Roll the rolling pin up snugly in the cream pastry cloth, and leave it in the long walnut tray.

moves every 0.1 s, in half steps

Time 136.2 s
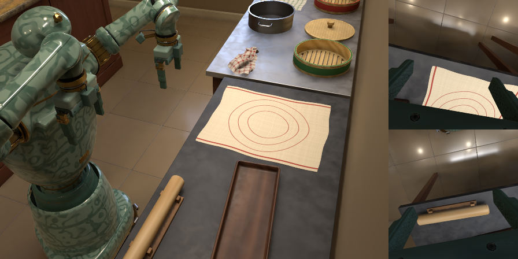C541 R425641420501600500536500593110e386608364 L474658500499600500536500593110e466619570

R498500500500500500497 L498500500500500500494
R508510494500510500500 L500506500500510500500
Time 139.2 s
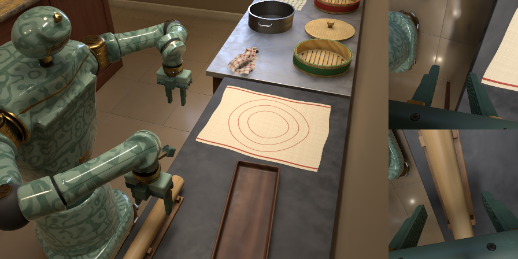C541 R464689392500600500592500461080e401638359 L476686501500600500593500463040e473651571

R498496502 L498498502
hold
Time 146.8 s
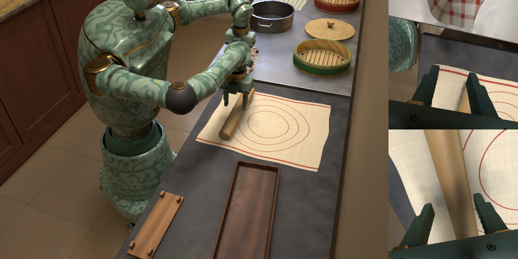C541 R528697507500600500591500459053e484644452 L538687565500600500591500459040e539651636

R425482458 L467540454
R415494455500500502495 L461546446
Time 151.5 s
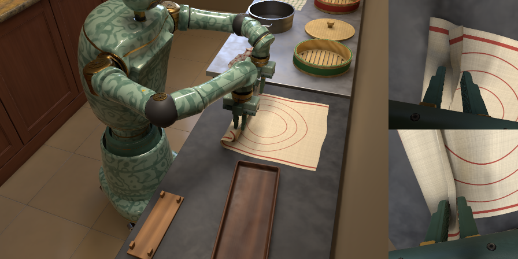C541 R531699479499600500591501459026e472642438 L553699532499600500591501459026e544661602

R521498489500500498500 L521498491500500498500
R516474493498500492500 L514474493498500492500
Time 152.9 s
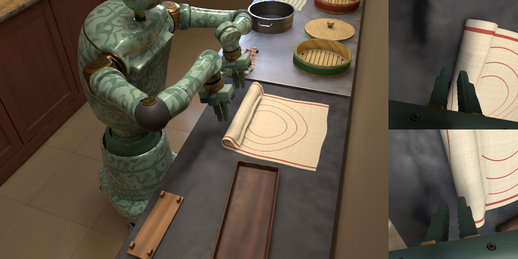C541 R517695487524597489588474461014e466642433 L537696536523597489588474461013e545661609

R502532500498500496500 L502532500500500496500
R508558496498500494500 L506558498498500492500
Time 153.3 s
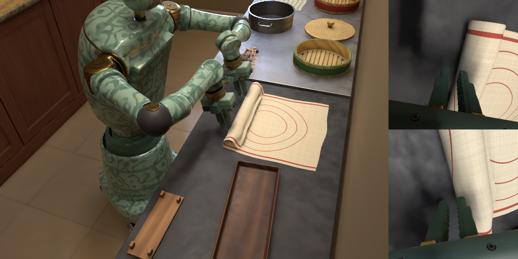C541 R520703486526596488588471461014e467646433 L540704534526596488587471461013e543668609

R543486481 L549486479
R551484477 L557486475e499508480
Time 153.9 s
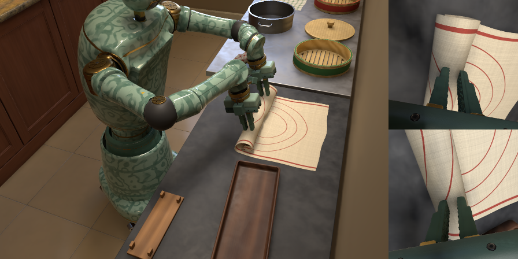C541 R538699478526596488588472461014e471644437 L560699526526596488587471461013e543669601

R570500468 L572500468
R564506470500500498500 L566506470
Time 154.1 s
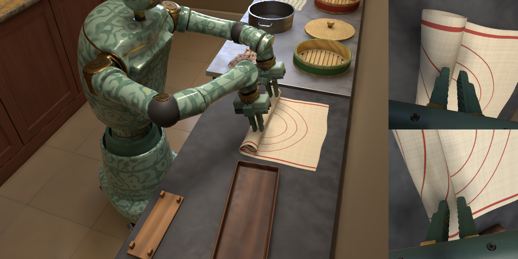C541 R548698474526596488587471461013e474644439 L569699522526596488587472461013e543668597

R545492479498500492500 L545492479496500492500
R519474491493500486500 L519474491493500484500
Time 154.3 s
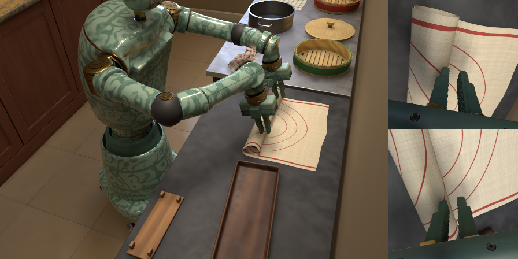C541 R552697472529595487587468461014e475644441 L573698520529595487587469461013e542669594

R475468511491500482500 L475466510491500481500
R436478530493500484500 L436476528493500484500
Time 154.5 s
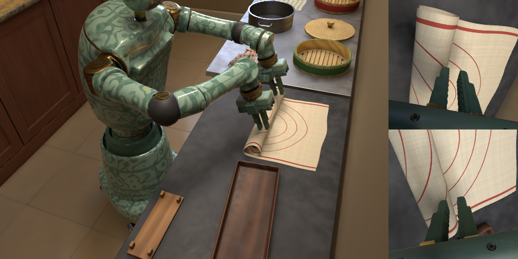C541 R550694473533593485585463462014e473642439 L571695521534593485585463462013e543668596

R424498532495500488500 L424498534495500488500e501510548
R434512528495500490500 L432512530496500492500
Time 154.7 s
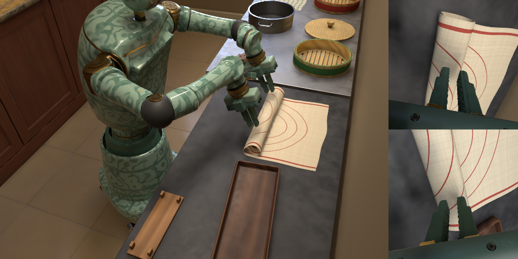C541 R542694476538591483583458463014e470642436 L563694524538591483583458463013e543669602

R459512518 L459514518498500496500
R484504507 L484504507
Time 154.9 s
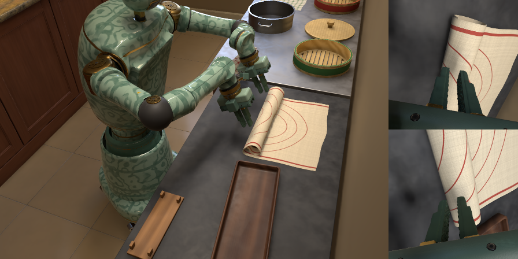C541 R537695479540590482582456463014e468642434 L559696527540590481582456463013e543670605

hold
hold
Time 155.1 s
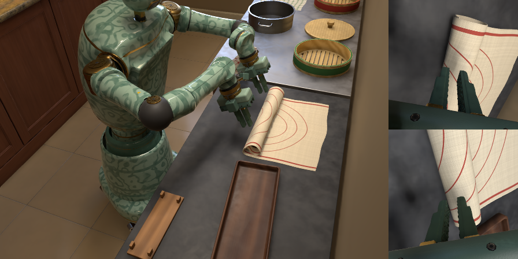C541 R537695478540590482582456463014e468642434 L558696526540590482582456463013e543670605

R492534504500500498500 L490534505500500498500
R488564505498500496500 L484564507
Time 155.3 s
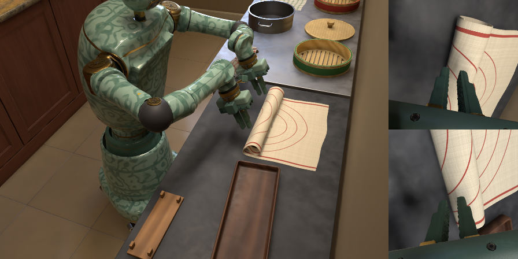C541 R536700479541590482582455463014e468643434 L557701527541590482582455463013e542672605

R506548498 L502546500500500498500
R527506488 L529506488
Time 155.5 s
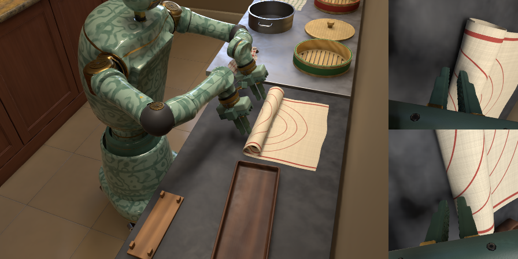C541 R538704478541589481581455464014e468647434 L558704527541589482581455463013e541676606

R545484481 L547484479
R555480475 L557482475
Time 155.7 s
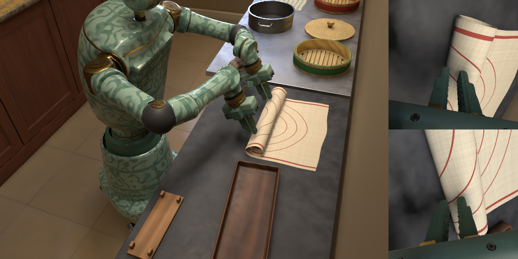C541 R543702476541589481581455464014e470646435 L564702524541589482581455463013e541675604

R564480472 L566482470
R572480468 L574480468
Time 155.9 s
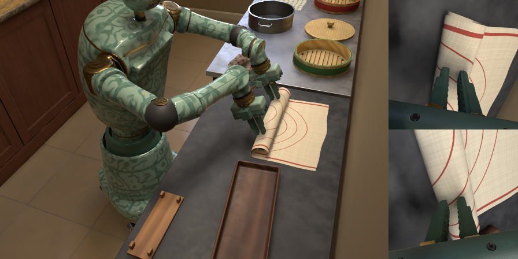C541 R550700473541589481581455464014e472646437 L571701521541589482581455463013e541674600

R576482466 L580482465
R578486465 L580486465
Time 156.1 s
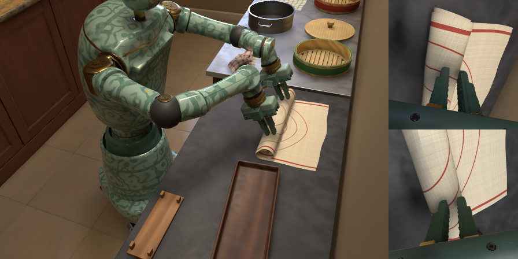C541 R558698469541589481581455464013e475645440 L580698517541589482582455463013e542672595

R574498468 L576500466
R568516470 L568518468
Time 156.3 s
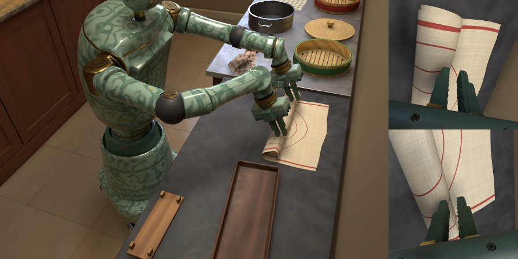C541 R564697466541589481581455464013e478646444 L586698514541589482582455463013e541670590

R558542473 L558542473
R545562479 L547560479
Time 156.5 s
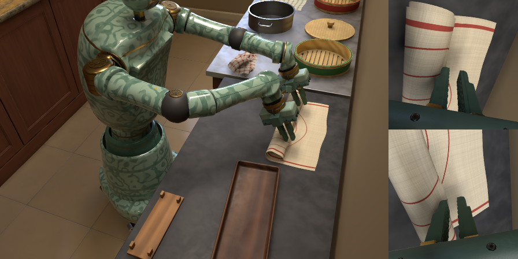C541 R571700463541589481581455463013e481648448 L592701511541589482582455463013e540669585

R510552495502500502500 L510546495500500502500
R469522514502500506500 L469518514502500506500
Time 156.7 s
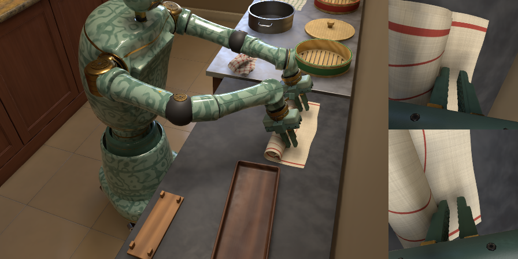C541 R573706462540590482582456463013e483651450 L595707510540590482582456463013e539671583

R434504530505500510500 L434502528503500510500
R416502537507500514500e470496462 L418502537505500514500
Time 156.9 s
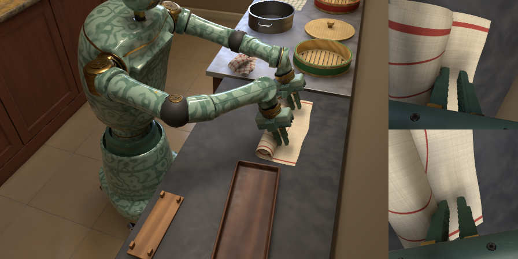C541 R564707466536592484584460462013e480651447 L586707514536592483584460462013e540673587

R404502542507500518500 L406502544507500516500
R395502546507500520500 L395502548509500519500
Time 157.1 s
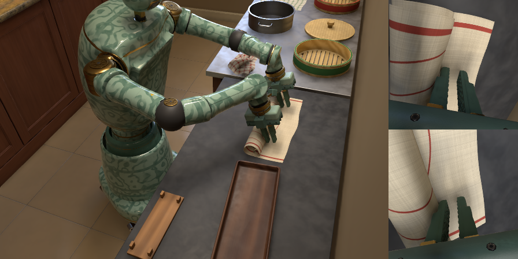C541 R554707471530594486586467462013e477650443 L576707519531594485586466462013e540675593

R391502548509500519500 L391500548511500521500
R393502546509500521500 L393502546511500521500
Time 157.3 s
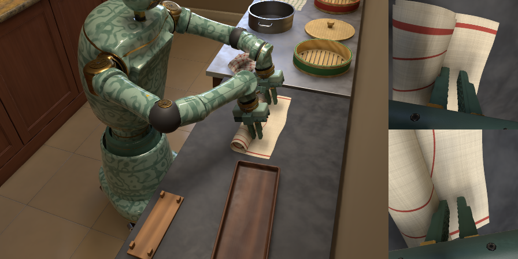C541 R543707476524596489588473461013e474649439 L564707524524596489588473460013e541675597

R402502542507500520500 L402502544509500519500
R416500537507500518500 L416500539507500518500
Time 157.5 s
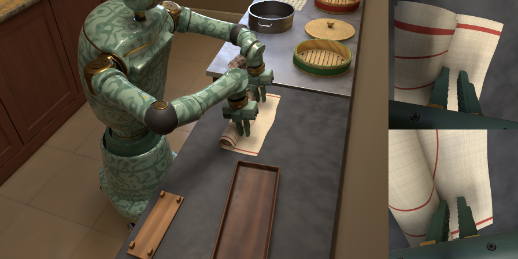C541 R535707479520598491589478460013e471648437 L557707527520598491589478460013e542673602

R436500530507500514500 L436500530507500514500
R453500521505502510500 L453502521507500510500e503492510
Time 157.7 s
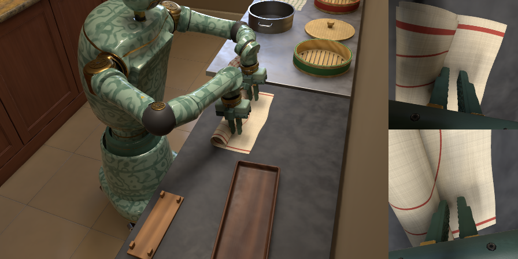C541 R527707483514599494590484460013e470648435 L549707531515599493590484459013e542671604

R475500511 L475500511
R490500505 L490500505
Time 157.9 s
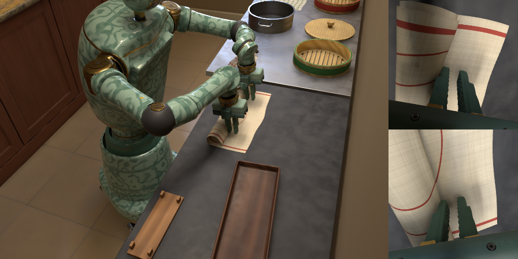C541 R525707484513599494590486459014e469648435 L547707532513599494590485459013e542671605

hold
hold
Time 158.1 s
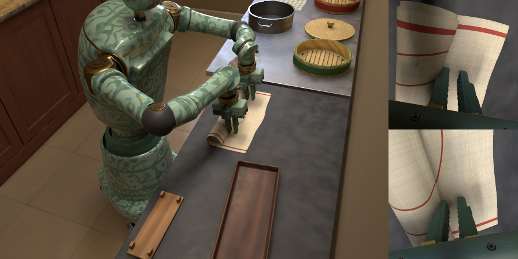C541 R525707484513599494590486459013e469648435 L547708532513599494590486459013e543671605

hold
R502470500498500496500 L500470500498500498500
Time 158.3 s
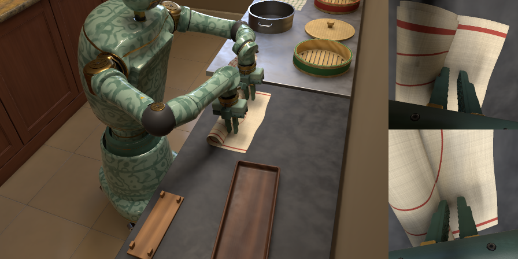C541 R525707484513599494590486459014e469648435 L547707532513599494590486459013e543671605

R504442500496500492500 L500442500496500492500
R490436505495500488500 L490436505495500486500
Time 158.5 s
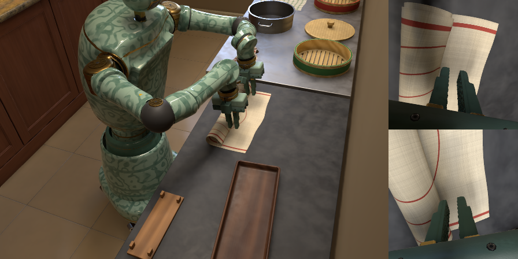C541 R526699484516598492590482459014e469644435 L547700532517598492590482460013e544667605

R471452512493500486500 L473452512493500486500
R445468523495500490500 L445468523495500490500
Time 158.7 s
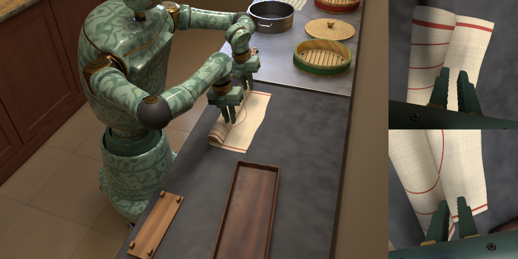C541 R522695485522597490588476460014e467641434 L543696533522597490589476460013e544662607

R424484534 L422484535e503472520
R418506537 L416506537e501488516
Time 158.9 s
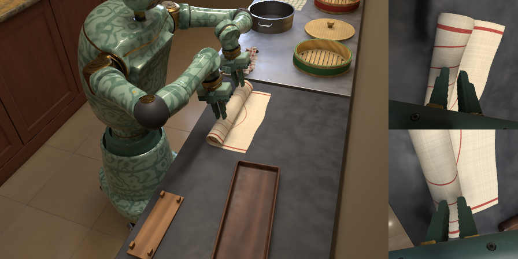C541 R515694488522597490588476460014e465640433 L537694536523597490588475460013e545659609

R428526532 L426526532e499504510
R459542518 L459542518
